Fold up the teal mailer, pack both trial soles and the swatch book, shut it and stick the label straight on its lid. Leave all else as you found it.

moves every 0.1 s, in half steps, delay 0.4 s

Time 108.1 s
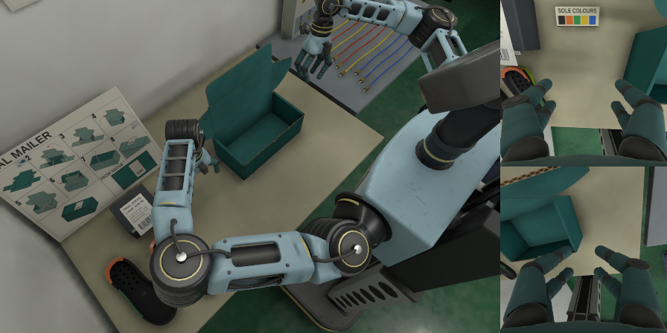C562 R547671429490595471590521538031t519476631i519524631m481524631r481476631e627634431 L457689336500600500566500575087t519552631i519448631m481449631r481552631e473622259

R462468515453554508500 L471538362498486501500
R460472511452556507500 L479532385498488501500
R457472511452556507500 L484524411497490499500
R457474511453556508500 L492514446
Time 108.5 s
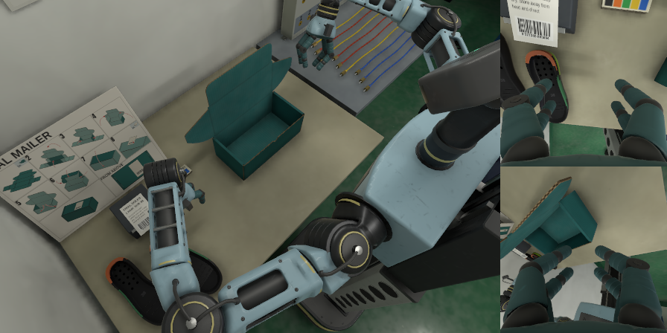C562 R544664433473584452595530500032t519476631i519524631m481524631r481476631e627635431 L450694313500600501559499581087t519552631i519448631m481449631r481552631e482632240

R457472511453554508500
R459472510453556508500
R459472510452556510500e524512497
R460472509453554508500e530506495
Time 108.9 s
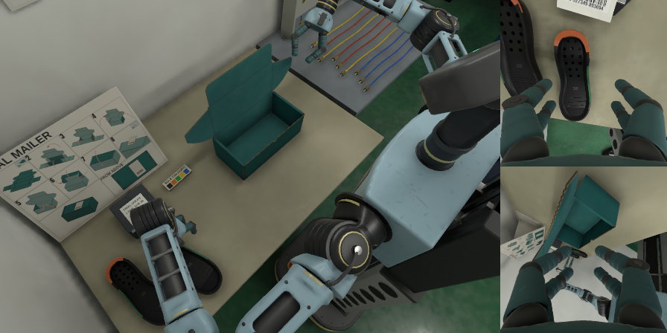C562 R537659435456570443590529467032t519476631i519524631m481524631r481476631e627637431 L447699296500600501554499584087t519552631i519448631m481449631r481552631e489638232

R464474506456550509500e526508496
R470478505464542506500e521508496 L502500499
R478484502473532506500e517506496
R487490501483520504500
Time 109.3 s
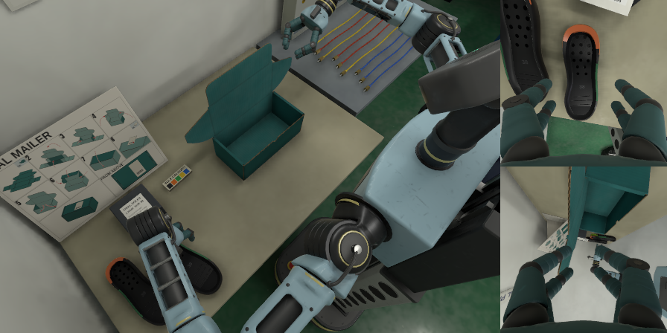C562 R528653437433550445570517430032t519476631i519524631m481524631r481476631e632640430 L446700293500600500553500585087t519552631i519448631m481449631r481552631e490638230

hold
hold
hold
hold
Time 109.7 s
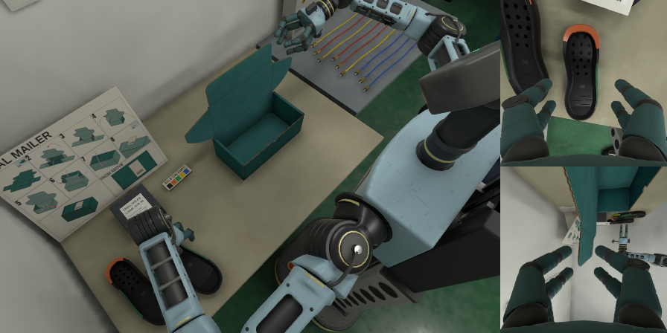C562 R522650438419537454551503414032t519476631i519524631m481524631r481476631e635641429 L446700293500600500553500585087t519552631i519448631m481449631r481552631e490638230

hold
R503500498
R506500498 L502496496
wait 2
L503498498
hold
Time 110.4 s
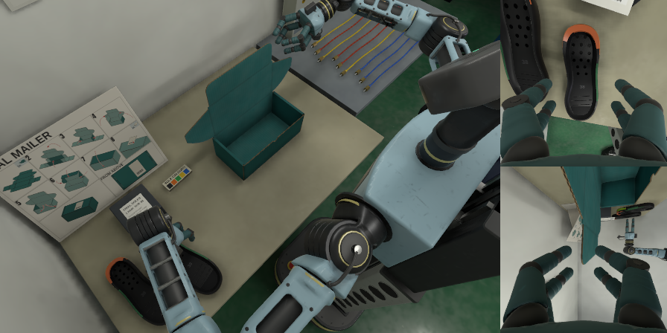C562 R522650438418535455549502413032t519476631i519524631m481524631r481476631e635641429 L446700293500600500553500585087t519552631i519448631m481449631r481552631e490638230

hold
L502514499
L501530497
L501554497500498500500
L498572497
L500584496501496502500
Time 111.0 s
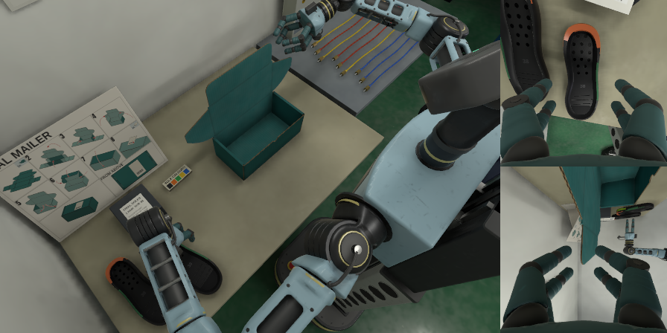C562 R522650438418535455549502413032t519476631i519524631m481524631r481476631e636641429 L446700292500600500553500585087t519552631i519448631m481449631r481552631e490639230

L500586496
L501574497
L502556499
L502532499
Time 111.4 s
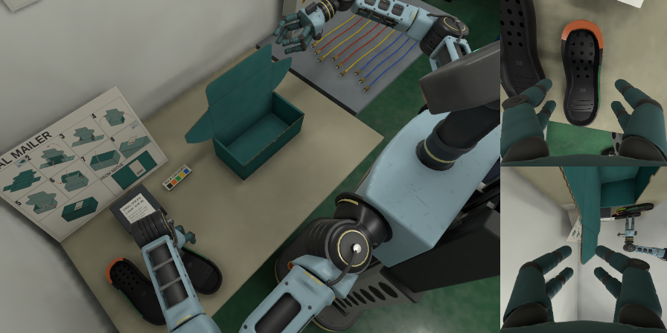C562 R522650438418535455549502413032t519476631i519524631m481524631r481476631e636641429 L446709292500600500552500585087t519552631i519448631m481449631r481552631e489638231

hold
hold
Lt500496500i500504500m500504500r500495500
hold
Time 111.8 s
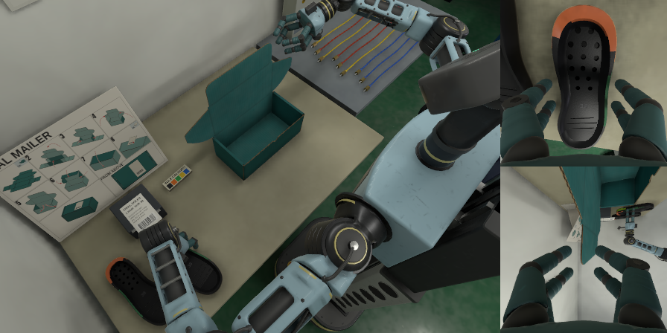C562 R522650438418535455549502413032t519476631i519524631m481524631r481476631e636641429 L445720292500600500551500586087t519552631i519448631m481449631r481552631e487637233

Lt500496500i500504500m500504500r500495500
Lt500496500i500505500m500504500r500495500
Lt500495500i500505500m500504500r500495500
Lm500504500r500495500
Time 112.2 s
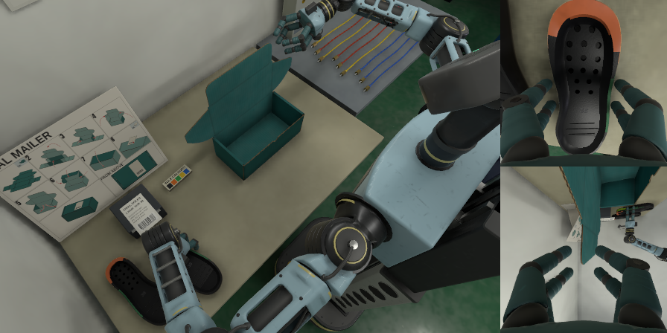C562 R522650438418535455549502413032t519476631i519524631m481524631r481476631e636641429 L446722292500600500551500586082t519549631i519450631m481451631r481549631e487637234

Lt500495500i500505500m500505500r500495500
Lt500495500i500505500m500505500r500499500
Lt500499500i500501500m500501500r500499500
Lt500494500i500510500m500510500r500489500
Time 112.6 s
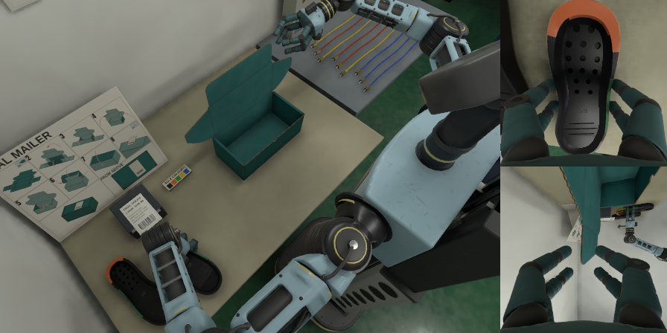C562 R522650438418535455549502413032t519476631i519524631m481524631r481476631e636641429 L445722292500600500551500586072t519543631i519455631m481455631r481544631e487637234

Lt500488499i500520499m500520499r500479498
Lt500483498i500526497m500526497r500473496
hold
hold
Lt500487499r500477497
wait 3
L502492499
L502456499
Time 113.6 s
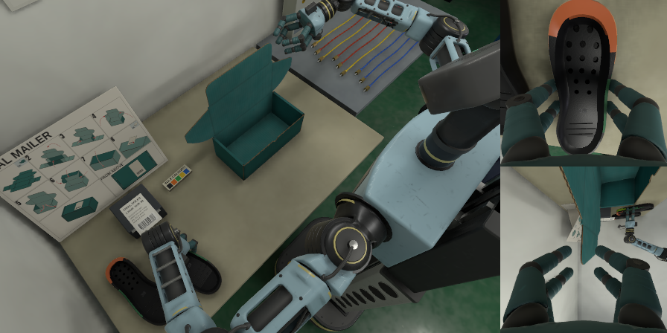C562 R522650438418535455549502413032t519476631i519524631m481524631r481476631e636641429 L445722292500600500551500586063t519539631i519459631m481459631r481539631e487637234

L502420499
L503422501
L503452498
hold
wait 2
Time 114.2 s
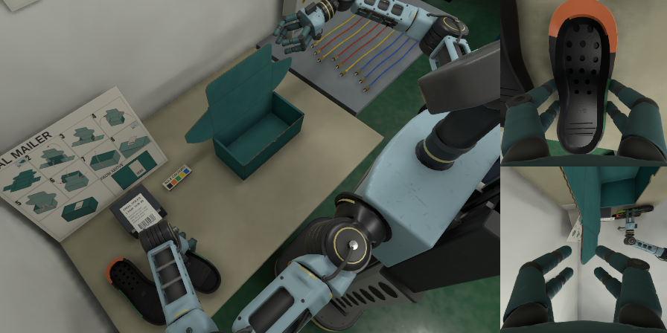C562 R522650438418535455549502413032t519476631i519524631m481524631r481476631e636641429 L445714292499600500551500586063t519539631i519459631m481459631r481539631e489638231

hold
L503482501500498500500
L503464501500490500500
L503442501500474500500
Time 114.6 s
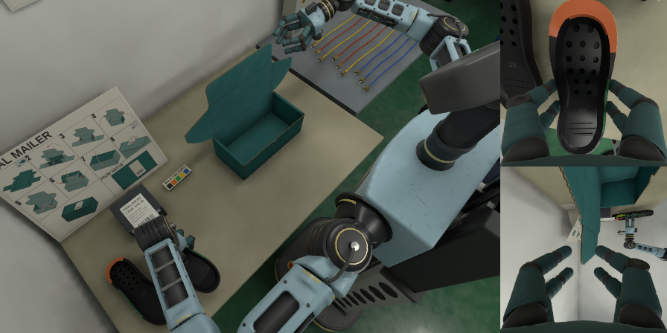C562 R522650438418535455549502413032t519476631i519524631m481524631r481476631e636641429 L445711292499600500551500586063t519539631i519459631m481459631r481539631e489638231

L502430503500458500500
L502424515500444500500
L503426534500438500500
L505440556499434498500
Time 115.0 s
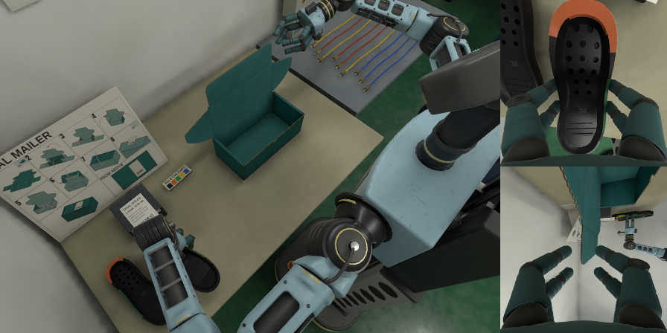C562 R522650438418535455549502413032t519476631i519524631m481524631r481476631e636641429 L445708292499600500549500587063t519539631i519459631m481460631r481539631e490638230

L506456572499434498500
L505472582500434500500
L505484587500434500500
L506488588500434500500
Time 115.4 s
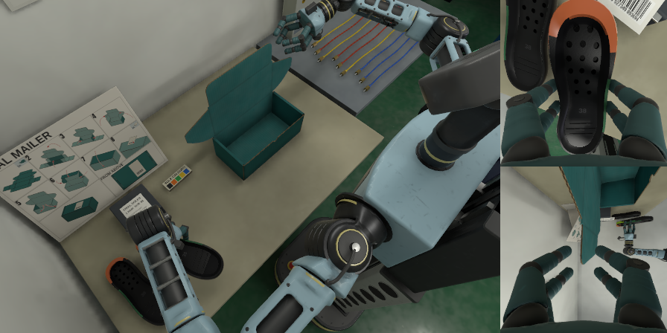C562 R522650438418535455549502413032t519476631i519524631m481524631r481476631e636641429 L446696295499600500519500598063t519539631i519459631m481460631r481539631e488636232

L508490590500434500500
L508490590501434502500
L508490590501434502500
L507490593501438502500
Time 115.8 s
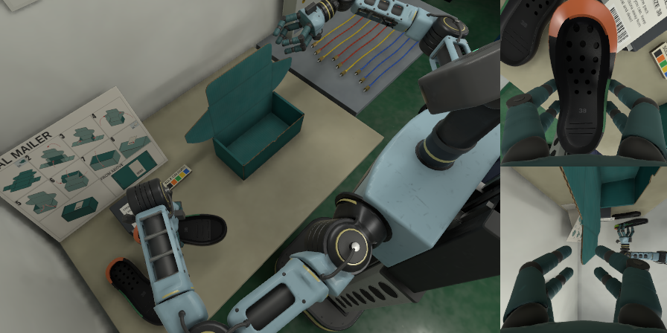C562 R522650438418535455549502413032t519476631i519524631m481524631r481476631e636641429 L446691309500600500481500598063t519539631i519459631m481460631r481539631e480631242

L511490595502446499500
L533490597502464499500
L558490596
R503498498 L580490592
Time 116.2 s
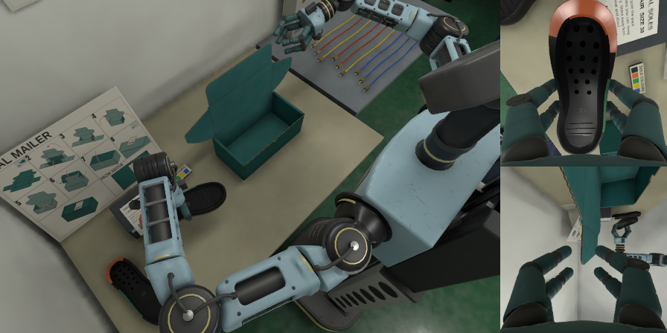C562 R522650438418535455549502413032t519476631i519524631m481524631r481476631e636641429 L447690324500600499446501584063t519539631i519459631m481460631r481539631e474628255

L586488590
L589490591e494482584
L589490591
L589490591
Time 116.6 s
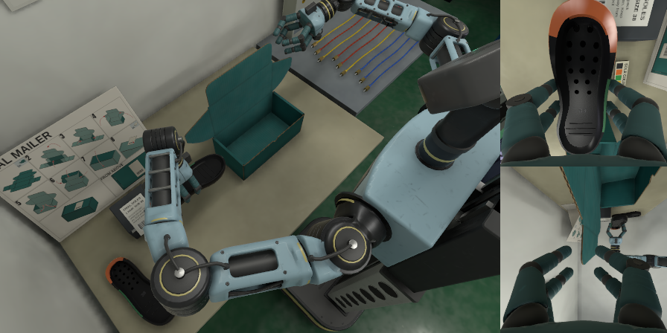C562 R522650438418535455549502413032t519476631i519524631m481524631r481476631e636641429 L452688340500600499430501572063t519539631i519459631m481460631r481539631e470625268

L587490589
L587492589
L589492591
L589492591
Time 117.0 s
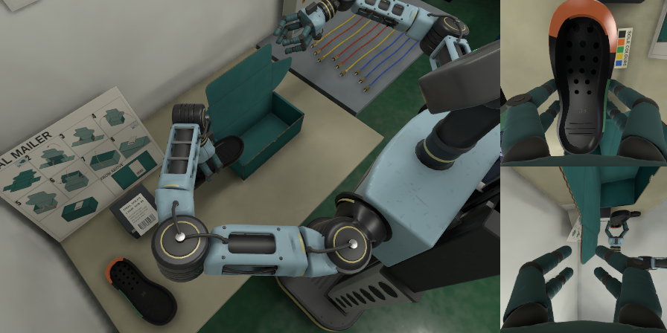C562 R522650438418535455549502413032t519476631i519524631m481524631r481476631e636641429 L467687356500600499430500572063t519539631i519459631m481460631r481539631e470622282

L589490591
L587490589e542492604
L585496586
L573520574
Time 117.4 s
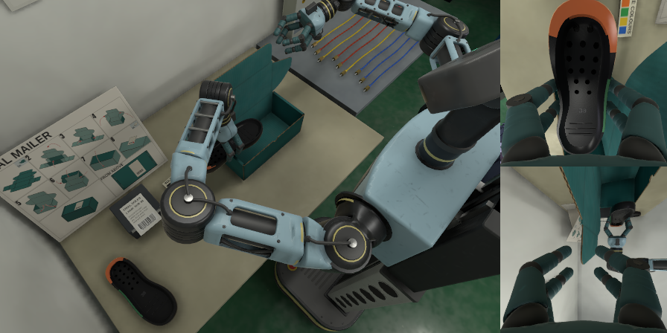C562 R522650438418535455549502413032t519476631i519524631m481524631r481476631e636641429 L481686371500600499430501572063t519539631i519459631m481460631r481539631e472621298

L557550556
L533576533
L513590513503500501500
L503596501
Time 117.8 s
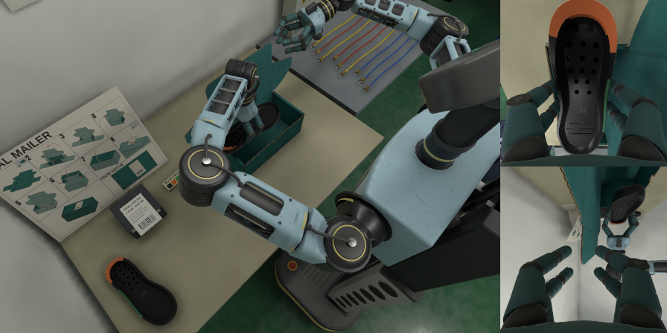C562 R523650438418535455549502413032t519476631i519524631m481524631r481476631e636641429 L496685387500600499430501572063t519539631i519459631m481460631r481539631e480621314

L498598497
L500598496
L500594496
L500576496
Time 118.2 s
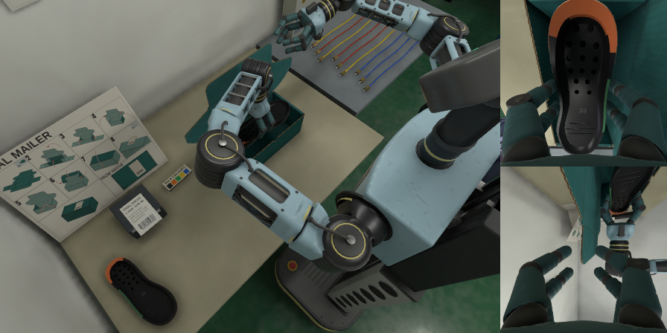C562 R523650438418535455549502413032t519476631i519524631m481524631r481476631e636641429 L502697393500600499430501572063t519539631i519459631m481460631r481539631e482627320

L500556496
L500538496
L501526497
L501514497
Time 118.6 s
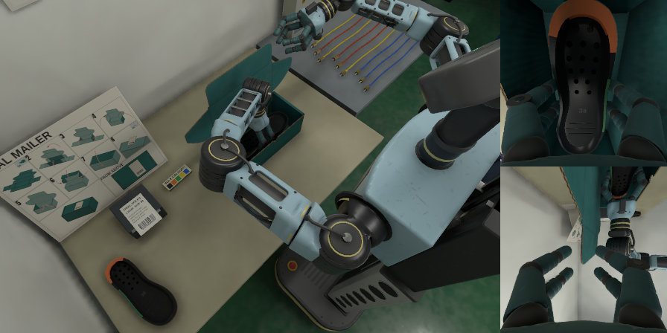C562 R523650438418535455549502413032t519476631i519524631m481524631r481476631e636641429 L501713393500600499430500572063t519539631i519459631m481460631r481539631e484635322

hold
hold
hold
hold
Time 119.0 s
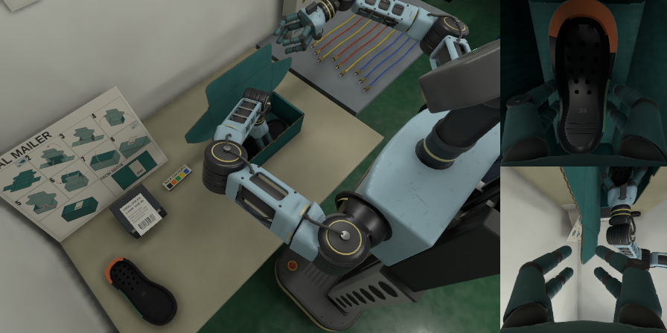C562 R523650438418535455549502413032t519476631i519524631m481524631r481476631e636641429 L501720393500600500430500572063t519539631i519459631m481460631r481539631e484638323

hold
L500498496
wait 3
L502502499
L504504502
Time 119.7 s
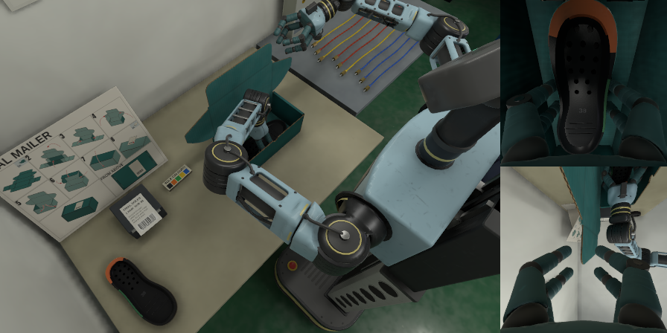C562 R523650438418535455549502413032t519476631i519524631m481524631r481476631e636641429 L501721393500600500430500572063t519539631i519459631m481460631r481539631e484638323

hold
Lt500491499i500517498m500517498r500483498
Lt500497500i500506500m500506500r500494500
Lt500501500i500499500m500499500r500501500
L501500497t500503500i500497500m500497500r500503500
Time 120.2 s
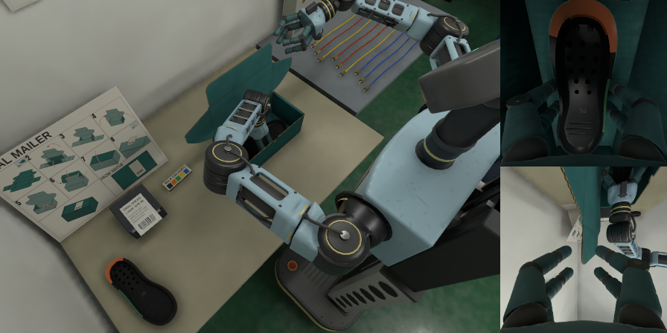C562 R523650438418535455549502413032t519476631i519524631m481524631r481476631e636641429 L502721393500600500430500572063t519539631i519459631m481460631r481539631e485639323

Lt500504500i500496500m500496500r500504500
Li500497500m500497500
Lt500502500r500502500
hold
Lm500501500
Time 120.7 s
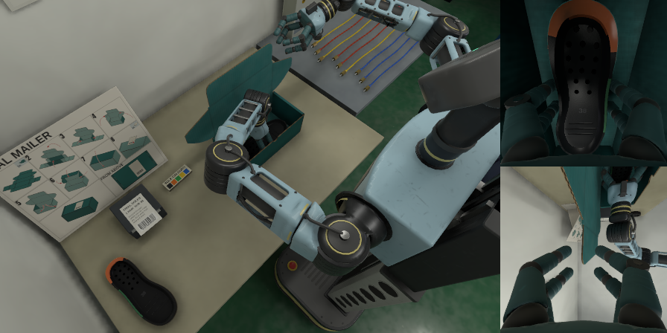C562 R523650438418535455549502413032t519476631i519524631m481524631r481476631e636641429 L502721393500600500430500572072t519543631i519455631m481455631r481544631e485639323

Lm500501500
L501496497
L502480496
L501458494
L503424493i500501500
L505398492
L506378491t500501500
L502372489
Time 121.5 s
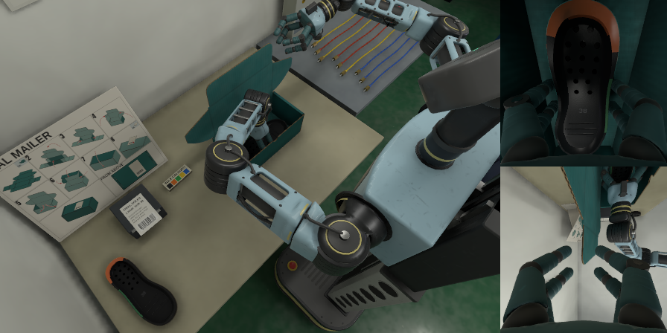C562 R523650438418535455549502413032t519476631i519524631m481524631r481476631e636641429 L502720393500600500430500572074t519544631i519454631m481455631r481545631e484637323

L486378471e484436467
L462392448t500506500i500495500m500495500r500505500
L434426419t500507500i500493500m500493500r500507500
L412462392
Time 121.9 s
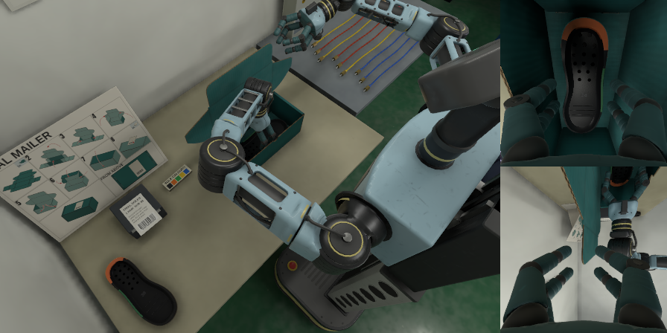C562 R523650438418535455549502413032t519476631i519524631m481524631r481476631e636641429 L503704392500600500430499572073t519545631i519455631m481455631r481545631e482628320

L398488377497504499500
L394500371497508499500
L394502371497524499500
L397504371498538501500
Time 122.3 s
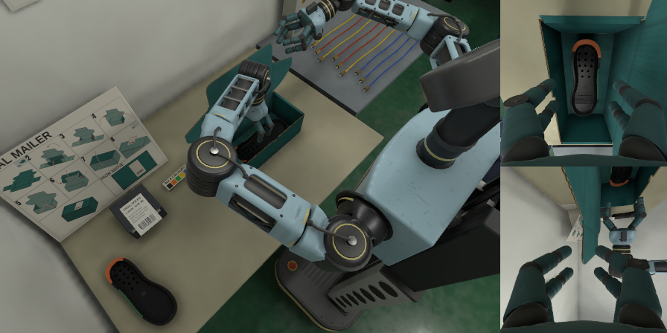C562 R523650438418535455549502413032t519476631i519524631m481524631r481476631e636641429 L498688386499600501430499572081t519549631i519452631m481452631r481548631e478621312

L395504372498550501500
L394504371498554501500
L396506370497556499500e511520384
L399510367498556501500e520516390
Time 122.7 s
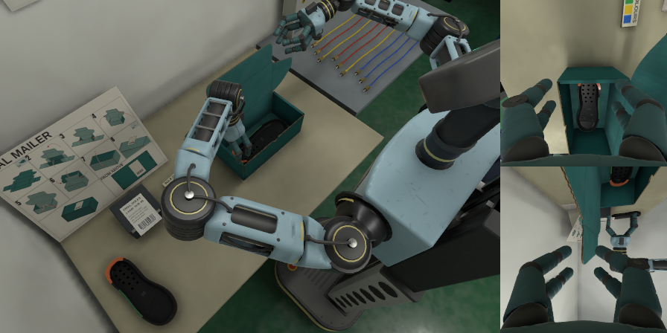C562 R522650438418535455549502413032t519476631i519524631m481524631r481476631e636641429 L479687363500600501436500577087t519552631i519448631m481449631r481552631e470622284

L404516364498556501500
L407520362498556501500
L409524361498556501500
L411526360498556501500
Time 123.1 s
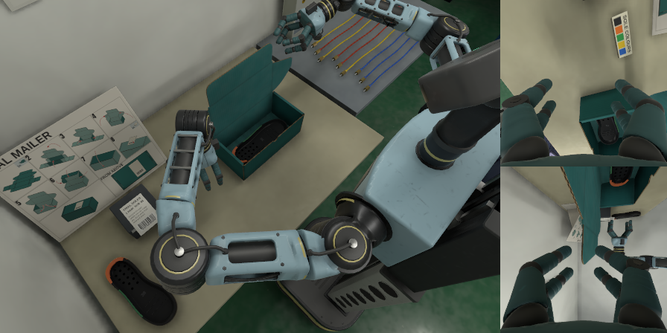C562 R522650438418535455549502413032t519476631i519524631m481524631r481476631e636641429 L461687343500600501462499592087t519552631i519448631m481448631r481552631e471626264

L414526361498556501500
L414526361498556501500
L414526361498556501500
L414528361498556501500
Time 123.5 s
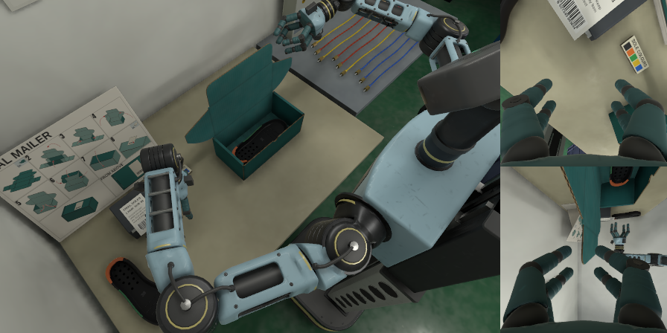C562 R522649438418535455549502413032t519476631i519524631m481524631r481476631e636641429 L446690320500600501493499600087t519552631i519448631m481448631r481552631e477630248

L416526364498554501500
L420524371498552501500
L434520393499544503500
L452516417499532503500
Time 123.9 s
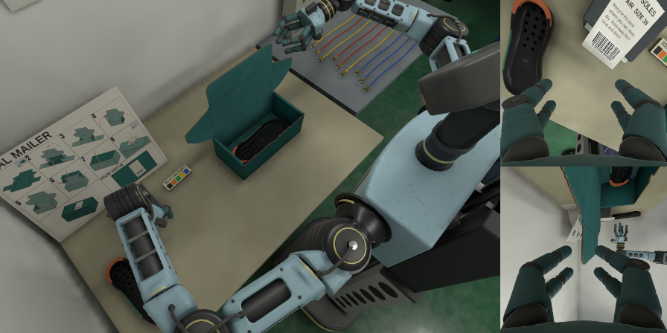C562 R522649438418535455549502413032t519476631i519524631m481524631r481476631e636641429 L431695298500600501525499597087t519552631i519448631m481448631r481552631e482634239

L472508449498520504500
hold
hold
hold
